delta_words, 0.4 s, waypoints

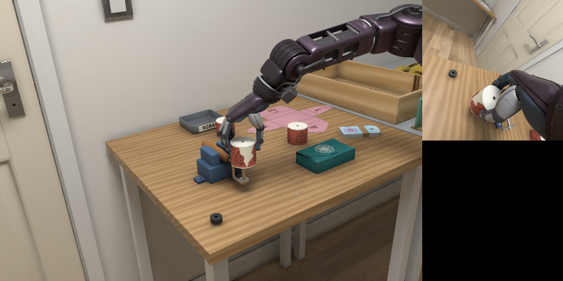R 44 359 753, 0 100 0, -100 0 10, 46, tips 13 10 104, 18 69 105, 3 69 105, -11 63 102, -23 64 92. Base. Camera 476, -3 41 91, 100 7 0

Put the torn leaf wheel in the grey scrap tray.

R up 65 close 15t501518497i499488499m500492499r500499500l500501500 B500500500
